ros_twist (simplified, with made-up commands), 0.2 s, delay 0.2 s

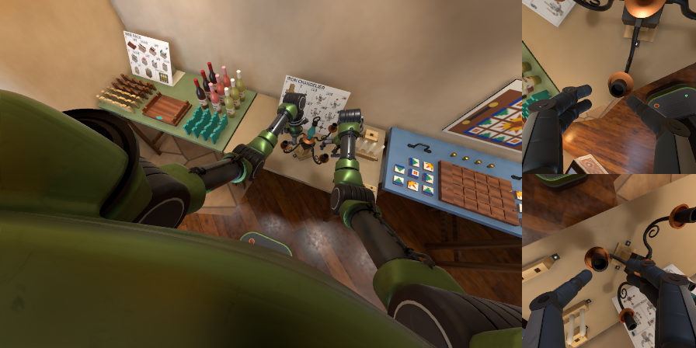R 671 -113 1062, 9 28 -95, 28 91 30, 48, tips 0 -33 146, 12 32 147, -12 32 147. L 673 114 1062, 19 23 -95, -61 -74 -30, 49, tips 0 34 145, 12 -32 146, -12 -32 147. Base. Camera 92 23 1827, 39 16 -91, 38 -92 0

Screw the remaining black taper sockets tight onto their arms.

right_twist: {linear: {x: 0.004, y: -0.004, z: 0.012}, angular: {x: -0.03, y: 0.01, z: 1.42}}
right_gripper: {position: 0.048}
right_thumb: {thumb_x: 0.000, thumb_y: 0.000, thumb_z: 0.000}
right_index: {index_x: 0.000, index_y: 0.000, index_z: 0.000}
right_middle: {middle_x: 0.000, middle_y: 0.000, middle_z: 0.000}
left_twist: {linear: {x: 0.004, y: 0.000, z: 0.012}, angular: {x: -0.02, y: 0.00, z: 1.42}}
left_gripper: {position: 0.048}
left_thumb: {thumb_x: 0.000, thumb_y: 0.000, thumb_z: 0.000}
left_index: {index_x: 0.000, index_y: 0.000, index_z: 0.000}
left_middle: {middle_x: 0.000, middle_y: 0.000, middle_z: 0.000}
cmd_vel: {linear: {x: 0.000, y: 0.000}, angular: {z: 0.00}}
